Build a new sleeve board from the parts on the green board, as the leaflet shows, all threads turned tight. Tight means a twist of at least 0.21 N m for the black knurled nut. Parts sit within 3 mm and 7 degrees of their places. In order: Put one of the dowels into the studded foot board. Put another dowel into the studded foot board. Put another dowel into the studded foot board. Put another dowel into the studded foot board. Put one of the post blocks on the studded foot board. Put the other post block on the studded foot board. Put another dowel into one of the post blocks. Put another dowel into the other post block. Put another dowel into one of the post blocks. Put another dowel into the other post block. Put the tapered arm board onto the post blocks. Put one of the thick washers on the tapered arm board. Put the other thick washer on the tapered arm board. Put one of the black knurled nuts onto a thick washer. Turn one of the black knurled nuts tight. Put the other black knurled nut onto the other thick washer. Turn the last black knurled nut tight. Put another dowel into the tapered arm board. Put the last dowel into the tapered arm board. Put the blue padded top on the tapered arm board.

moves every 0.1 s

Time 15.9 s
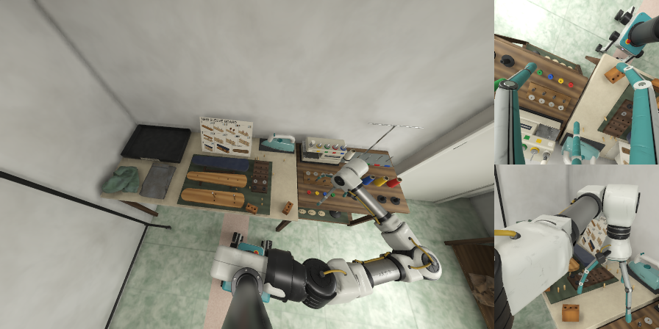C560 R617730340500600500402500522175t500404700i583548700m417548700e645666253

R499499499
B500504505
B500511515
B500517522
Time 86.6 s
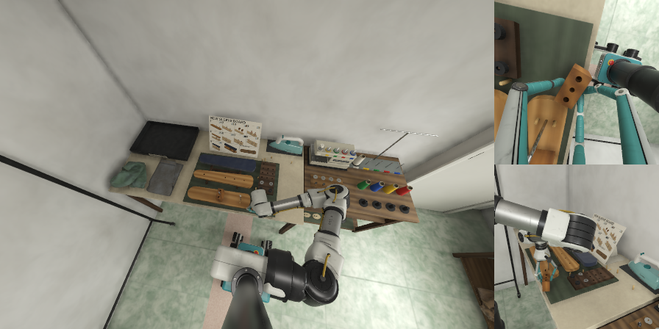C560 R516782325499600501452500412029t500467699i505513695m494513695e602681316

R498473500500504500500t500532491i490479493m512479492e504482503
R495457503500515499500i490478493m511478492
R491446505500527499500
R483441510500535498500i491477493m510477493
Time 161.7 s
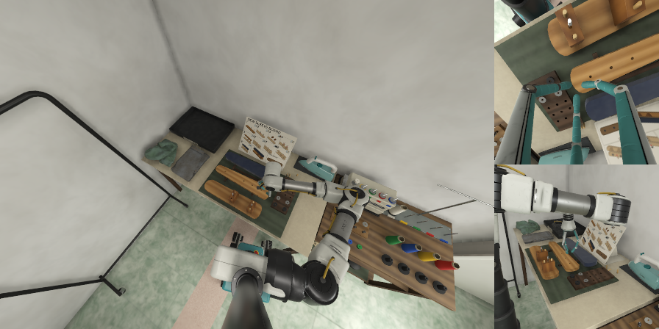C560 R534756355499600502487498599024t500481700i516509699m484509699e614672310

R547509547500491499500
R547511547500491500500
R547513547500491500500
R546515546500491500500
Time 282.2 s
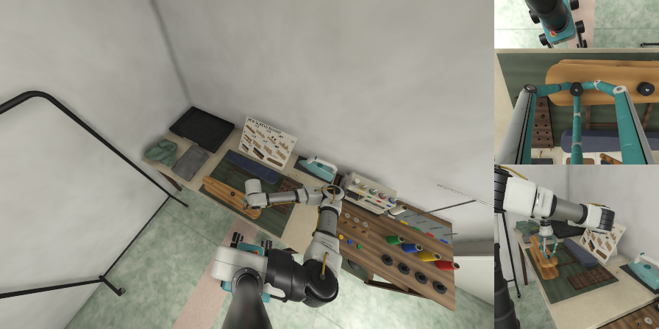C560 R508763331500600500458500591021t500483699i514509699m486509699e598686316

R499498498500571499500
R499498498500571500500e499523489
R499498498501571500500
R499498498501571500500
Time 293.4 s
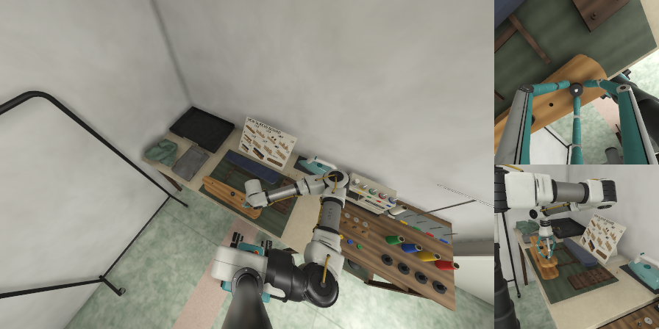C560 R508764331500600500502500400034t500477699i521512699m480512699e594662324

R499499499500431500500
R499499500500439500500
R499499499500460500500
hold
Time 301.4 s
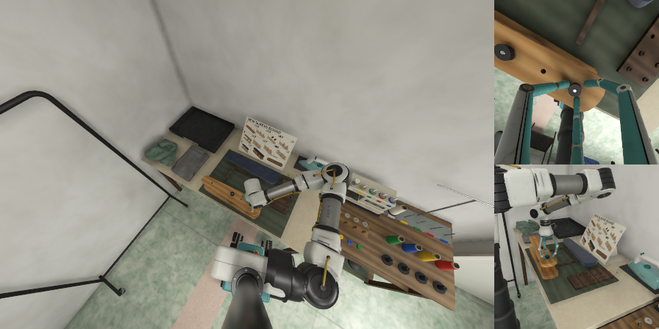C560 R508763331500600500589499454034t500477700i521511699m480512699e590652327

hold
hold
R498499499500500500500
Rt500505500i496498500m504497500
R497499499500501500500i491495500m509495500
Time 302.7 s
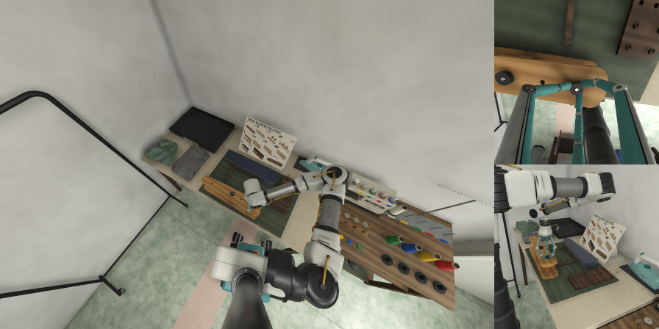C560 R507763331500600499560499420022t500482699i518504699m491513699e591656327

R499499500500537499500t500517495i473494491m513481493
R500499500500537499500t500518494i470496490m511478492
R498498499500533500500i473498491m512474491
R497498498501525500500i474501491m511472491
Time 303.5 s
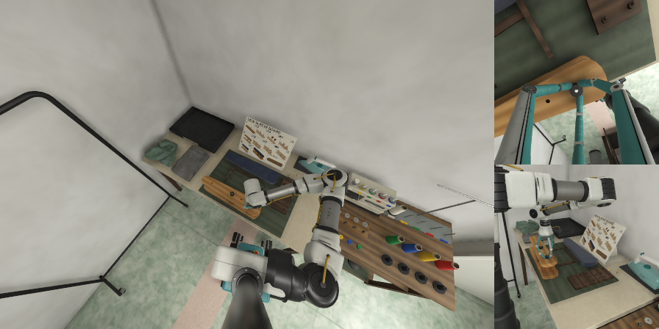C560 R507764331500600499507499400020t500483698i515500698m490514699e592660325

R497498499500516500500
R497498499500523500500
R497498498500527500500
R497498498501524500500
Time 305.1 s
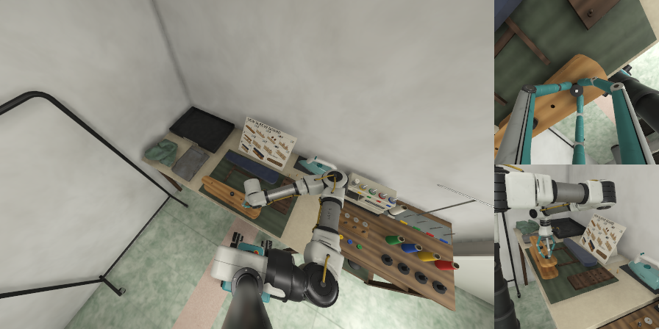C560 R507764331500600499490499400024t500482698i517499699m488516699e593663325

R499499499501445500500t500498500i501502500m498501500
R499499499500437500500t500498500i501501500m498501500
R499499499500434500500t500497500i502501500m498502500
R499499499500433500500i502501499
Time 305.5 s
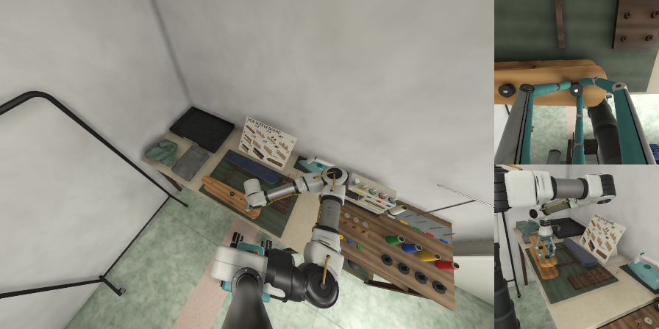C560 R507764331500600500558500418029t500479698i519502699m486517699e592658326

R499499499500443500500e495481503
R499499499500463500500i502505500m497498500
Rt500500501i501507501m496496500
Rt500499501i500507501m496496500
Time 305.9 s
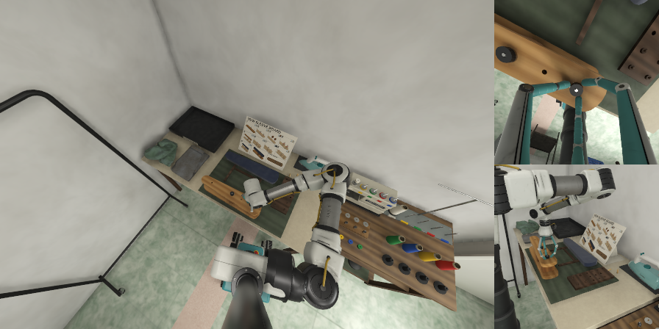C560 R507762331500600500586500449032t500478699i521508699m482514699e590651327

Ri500505501m497497500
hold
Rt500502500i498501500m501498500
R499499499500501500500t500505500i496498500m506496500
Ri496498500m508495500
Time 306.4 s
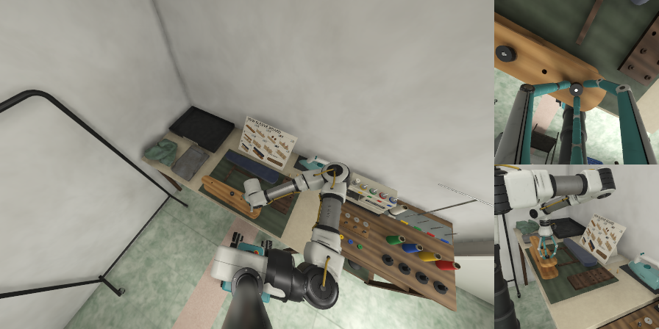C560 R507762331500600500586500449029t500479699i519511699m482511699e590651327

R499499499500502500500t500505500i496498500m504497500
R499499499500503500500t500499500i496498500m499500500
R499499499500505500500i496498500
R499499499500508500500t500505498i496498498m506496498
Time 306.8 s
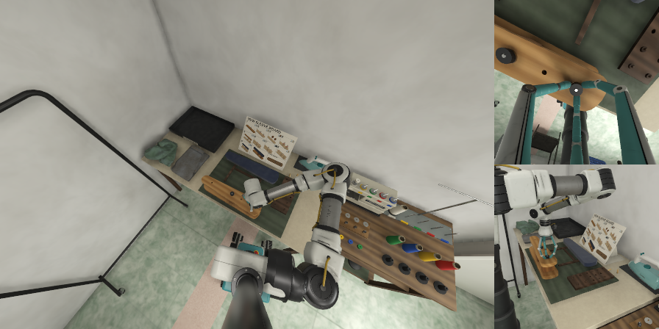C560 R507762331500600500584500446026t500479700i516509700m484510700e590651327

R498499499500516500500t500512497i489494496m514492496
R498499499500525500500t500513496i486493494m516491494
R499499499500532500500t500514496i483492494m516490494
R499499499500535500500i482493494m514488494
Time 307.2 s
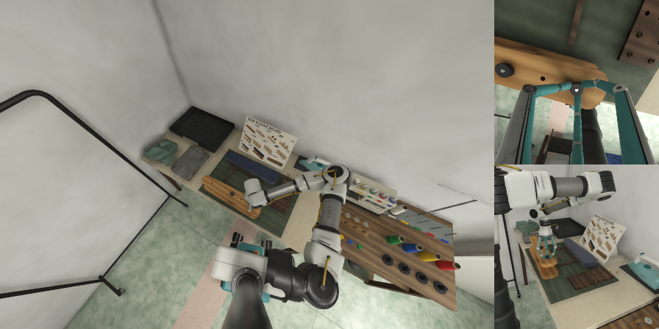C560 R507762331499600500569500428021t500483699i517506699m488511699e591654326

R499499499500536499500t500514496i478494493m515485493
R499499499500535499500t500516495i475496491m516482492
R499499499500526499500t500518494i472496490m516479491
Ri471497490m513478491
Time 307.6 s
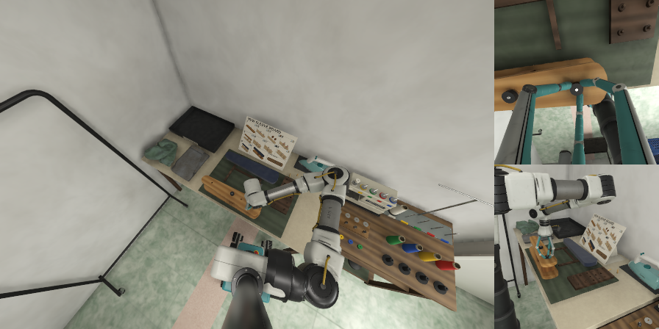C560 R507762330500600500537500407021t500483699i518503699m492513699e592657326

Ri471498490m511475491
Ri470499490m510474492
hold
Rt501518494i470501490m509472491
R500499500500497500500t500510497i485497496m506486496
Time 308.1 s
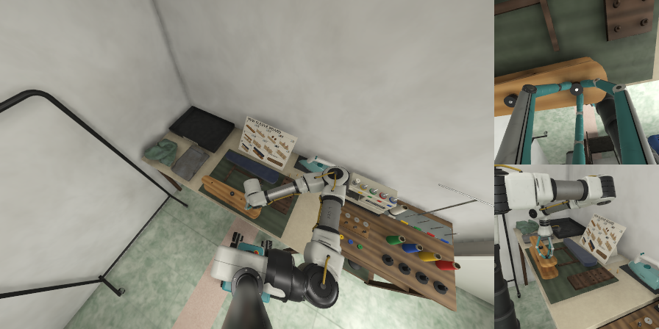C560 R507762330500600500533500406021t500482699i516505699m492513699e593657326

R500499500500489500500t500501500i499499500m501499500
R500499500500476500500t500499500i501499500m499501500
R500500500500458500500t500499500i502500500m499501500
R499500500500444500500t500498500i502500500m499501500e494483503
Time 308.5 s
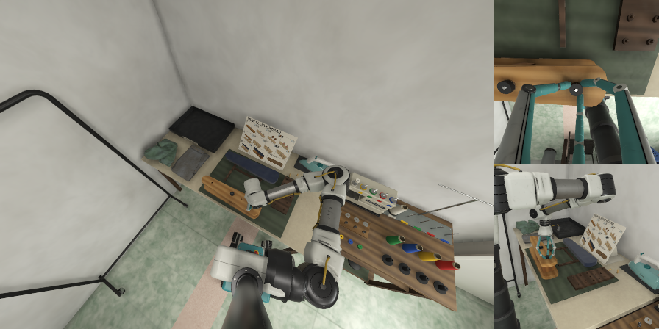C560 R507762331500600499561500421025t500480699i519505699m490515699e592656326

R499499499500436501500t500498500i503500500m498501500
R499499499500434501500t500497500i503501500m497501500
R499499499500434501500t500499500m498501499
R499500499500443500500t500499500i501503500m495500500
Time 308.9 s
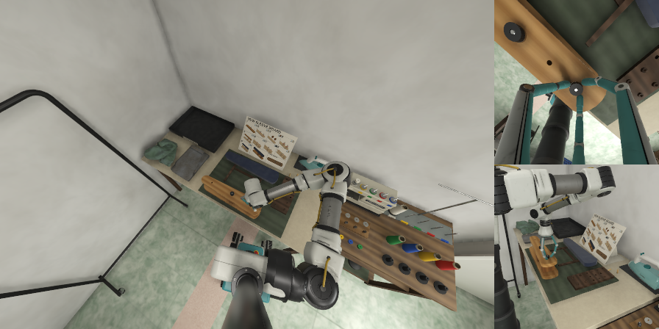C560 R507762331499600499599501484031t500478699i522506699m487516699e590649327

R498499500501463500500i499504500m494498500
Rt500499500i499504500m494497501
Ri499503500m496497500
R499499499500499500500m498498500
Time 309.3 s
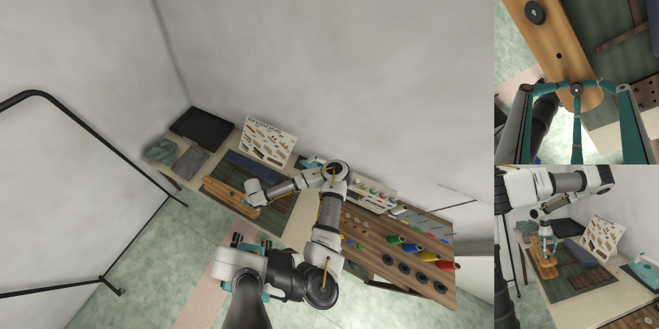C560 R507762331499600500600501507034t500477699i520511699m480512699e588647327

Rm499499500
Ri500501500
Rt500502500i498500500m501499500
Rt500505500i496498500m506496500
R499498499500501500500i496498500m508495500
R499498499500502500500t500505500i496498500m504498500
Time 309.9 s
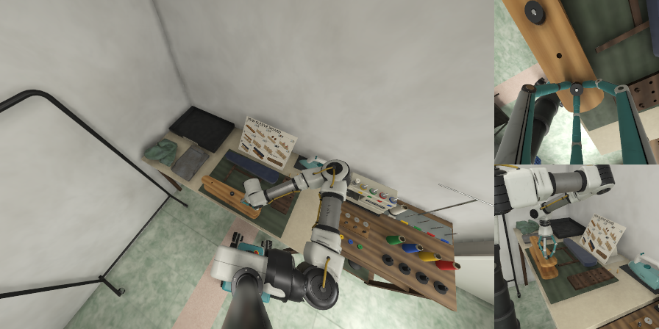C560 R507762331499600499600501507025t500481700i518510700m485509700e588647327

R499498499500503500500t500501500i499500500m500499500
R499499500500505500500t500507498i491495497m508495497
R499499499500508500500t500513495i483490493m517490493
R499499499500516500500t500514495i482490493m517490493
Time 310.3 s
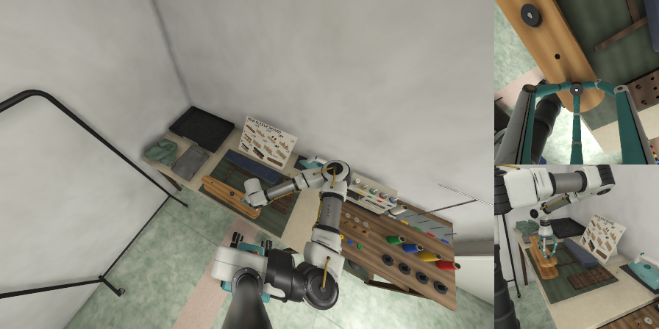C560 R507762331499600499600501500022t500483699i516509699m486509699e589648327

R499499499500525500500
R499498500500532499500i484491494e504504499
R499498500500535499500i482492493m515487493
R499498500500536499500t500515495i477492492m515484493
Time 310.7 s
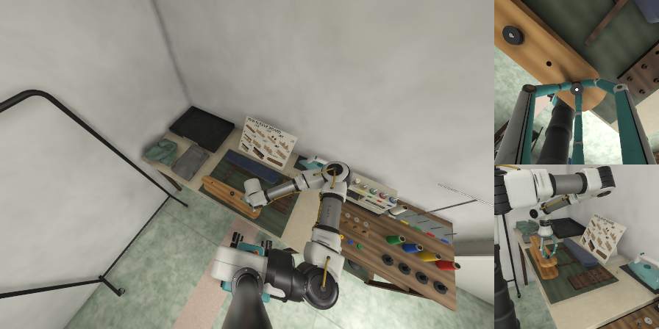C560 R507762330499600499594500466021t500483699i518505699m490512698e590650327

R499498501500535499500t500517494i474493491m515481492
R500498501501526500500t500518493i471495490m514478491
R500498501501515500500i470497490m512476491
Rt500518494i469499490m509473491
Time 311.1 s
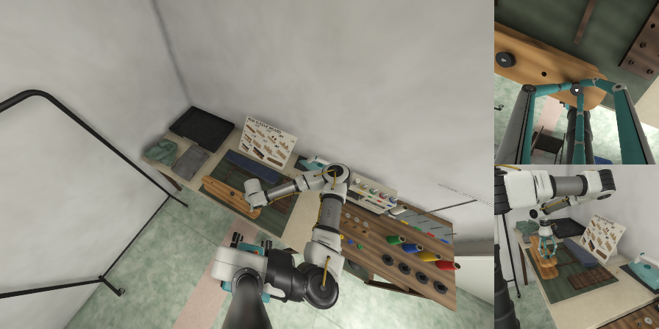C560 R507762331499600500581501442020t500483698i516502698m491514698e591652326

Ri471501491m510470491
Ri474503492m512469490
hold
R498498498500498500500t500510497i488499496m509484495
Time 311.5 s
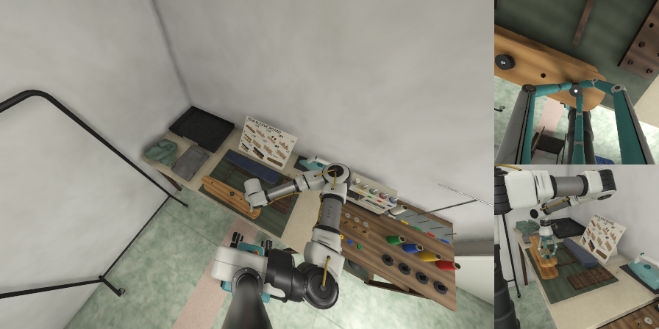C560 R507762331499600500581501441020t500483698i514503698m490514699e591652326

R498499498500493500500t500501500i499500500m501499500
R498499498500490500500t500499500i501500500m499501500
R498499498500491499500t500499500i501501500
R499499498500494499500t500498499i501501499m498500499
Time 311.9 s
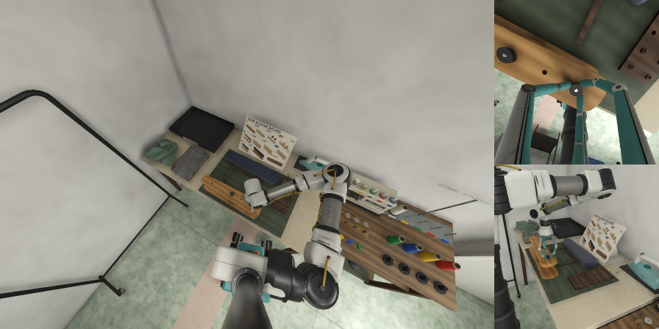C560 R507762331499600500586501449025t500480699i517504699m489516699e590651327

Rt500498500m498501500
Rt500494500i505506500m492501500
Rt500494501i505507501m492499501
Rt500496501i504507501m493498501
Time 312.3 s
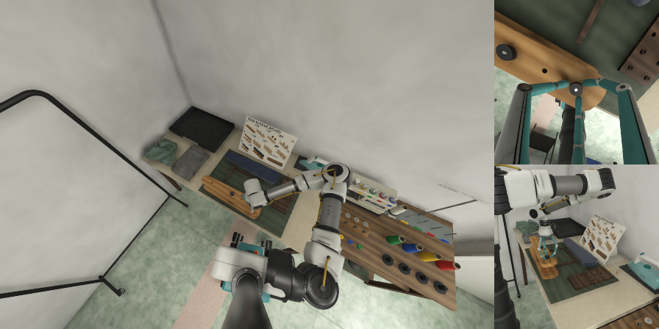C560 R507762331500600500587500450037t500474699i522510699m481515699e590651327

Rt500500501m496497501
R499498500i498501500m500496500
R500489501t500505500i496499500m504496500
R504478503500502500500t500506500
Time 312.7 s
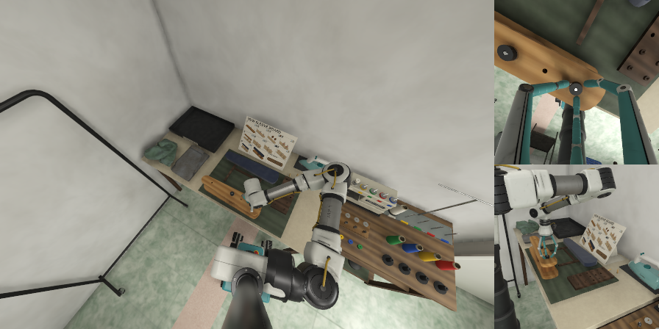C560 R507760331500600500587500450032t500477700i520511699m481511700e590650327

R518473513500507500500t500506500i496498500m504498500
R534475525500512500500t500502499m503498499
R547482535500516500500t500507498i491495498m509495497e540483477
R554489540500518500500t500501500i500500501m501500500e541487475
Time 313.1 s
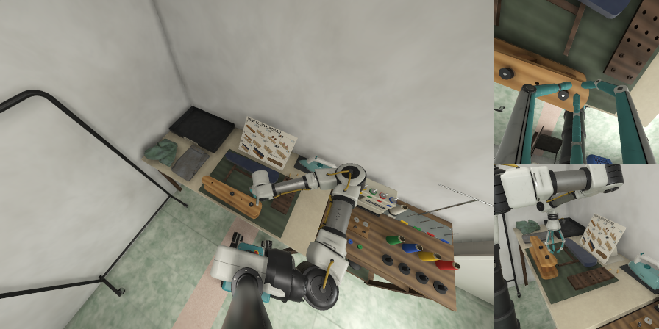C560 R519754339499600500579500439018t500484698i513508698m488507698e599645322

R556495541500519500500t500505499i496497499m505497499e536492476
R557499541500520499500t500497501i503502501m496502502
R557501541500520499500
R557502541500520499500
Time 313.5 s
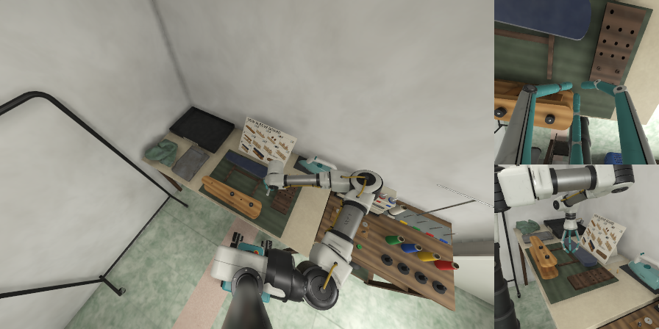C560 R538754354499600500563500422022t500482699i515509699m485508700e610644314

R556505541501519499500m498501500
R556507541501519499500
R556509541501519499500e512508490
R556510541500519500500e508506493
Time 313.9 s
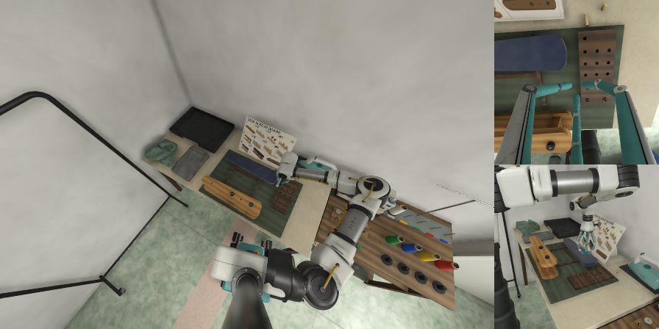C560 R557757368500600500544500410023t500482699i516509699m484509699e616646310

R556512540500519500500
R555514540501519499500
R554517540501519499500
R554520540501519499500
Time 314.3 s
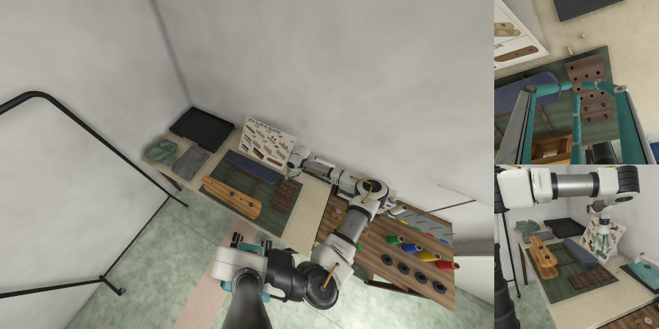C560 R576762382499600500523500403024t500482699i516509699m484509699e617650309

R552524538501520499500
R550529537501520499500e484525513
R545536532501519499500
R537542527501518499500
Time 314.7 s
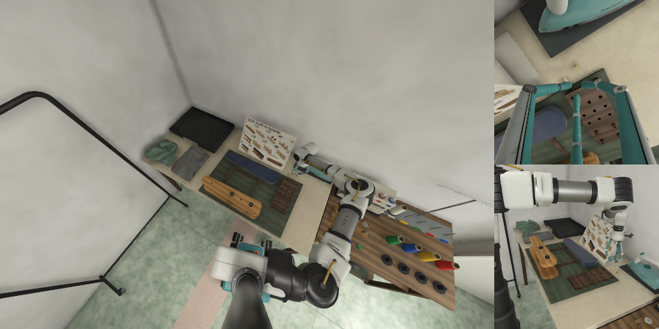C560 R592773395500600500500500400024t500482699i516509699m484509699e612658313

R524543517501513499500
R513537509501508499500
R504524502501504499500
R500511500
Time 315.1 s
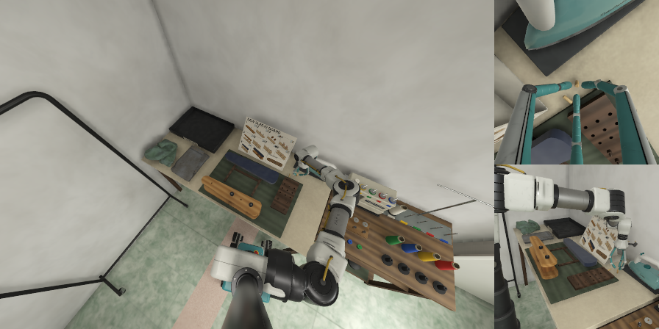C560 R597785398500600500491500400024t500482699i516509699m484509699e606669316

hold
hold
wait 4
R499497499
hold
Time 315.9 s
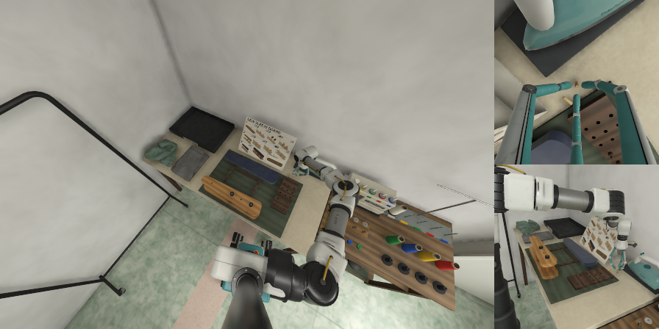C560 R597785398500600500490501400024t500482699i516509699m484509699e605669316

hold
hold
R499503498t500502500i499499500m502499500
R499508498t500503499i496498499m504498499
R499511498t500507498i490494497m510494497
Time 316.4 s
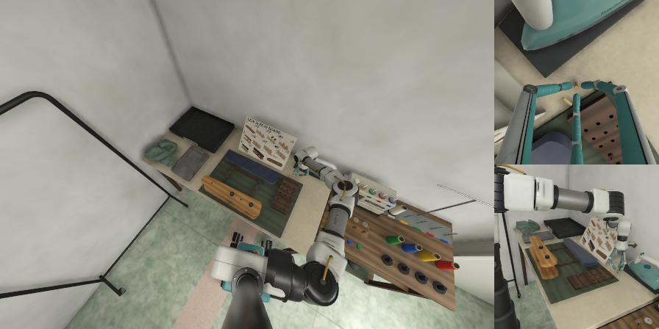C560 R597787398500600500490500400018t500484699i513508699m487508699e605670316

R499511498t500501500i499499500m501499500
Rt500504499i495497498m505497498
Rt500497502i505503502m495503502
R498499499
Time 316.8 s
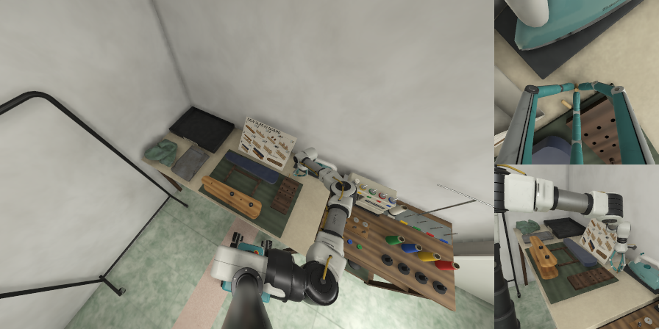C560 R598790398500600500490500400013t500486699i511506698m489506698e604672316

Rt500497501
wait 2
Rt500505500i496498500m504498500
hold
Ri496498500m505497500
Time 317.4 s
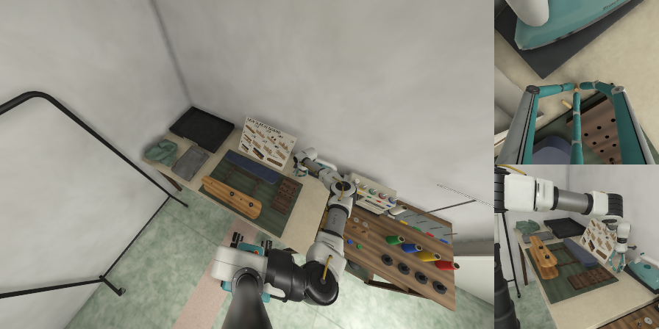C560 R597790398500600500490500400012t500488699i511507699m489506700e604672316

Rt500505500i496497500m504497500
Rt500505500i496498500m504497500
Rt500501500i499500500m501500500
Rt500504498i493496497m507496497
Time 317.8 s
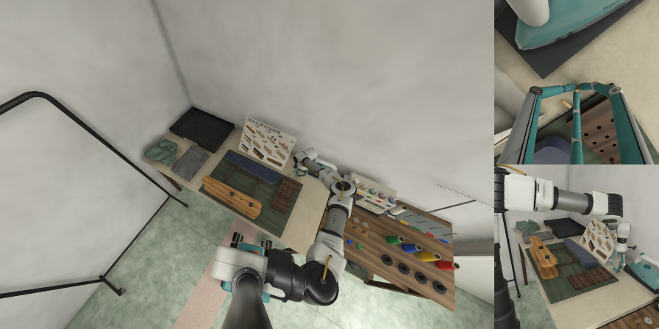C560 R597790398500600500490501400007t500491700i509506700m491505700e604672316

Rt500509496i487492494m514492494
Rt500514494i482489491m518489491
Rt500513495i483490492
R499492499m517490492e499497502
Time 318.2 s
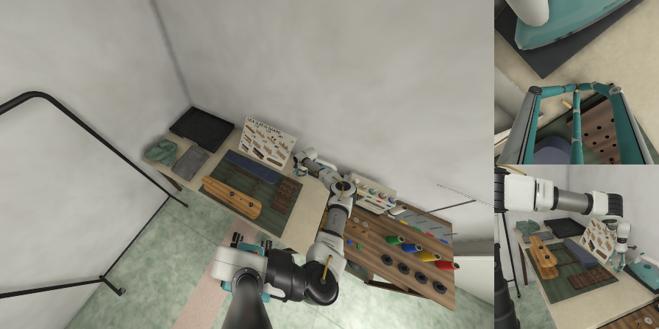C560 R597790398500600500490500400004t500492699i508505699m493504699e604672316

R499481499e503488501
R496466498500500500500e509477498
R490453495e515470494
R481446489e518464492
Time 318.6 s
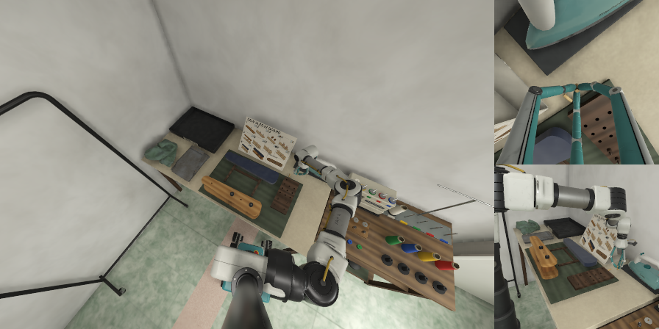C560 R596781398500600501490501400004t500492699i508505699m493504699e607666315

R469447483499500500500
R459453478
R451460474
R447466472
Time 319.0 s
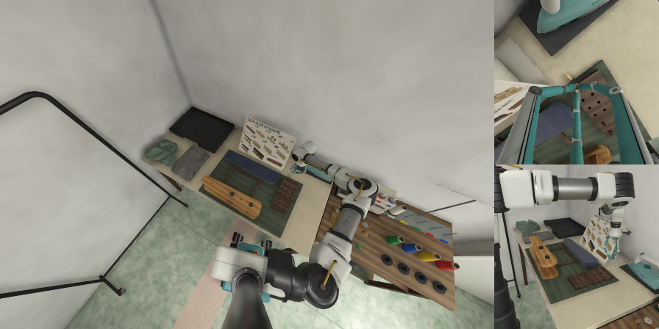C560 R585765392500600500490500400004t500492699i508505699m493504699e613654312

R445471470498500500500e501478498
R443475470e497480501
R442478469e494484504
R441481469e492486505
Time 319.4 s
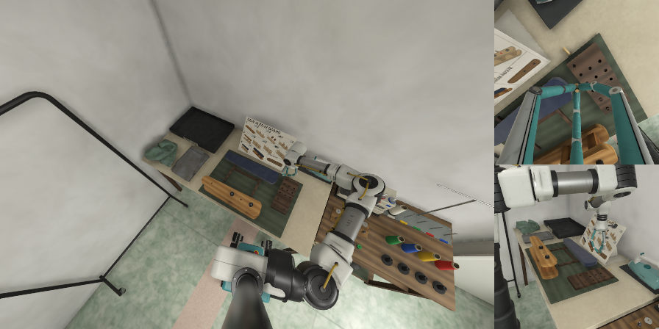C560 R566756382501600499490499400004t500492699i508505699m493504699e613646312

R441483468499500501500e490488507
R440485468
R440487468
R440489468498500500500
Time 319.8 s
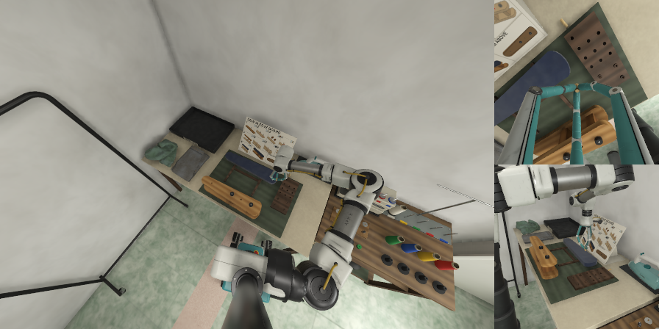C560 R547752371500600499490499400004t500492699i508505699m493504699e609642315

R439491468e477493515
R439492469
R439493468
R439495468499500501500
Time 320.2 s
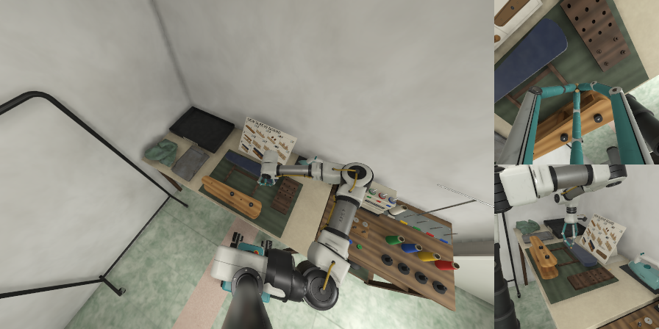C560 R527749360501600497490497401004t500492699i508505699m493504699e600640321

R439497468
R439500468e464502518
R440501468499500500500e460502518
R441505468e459504517
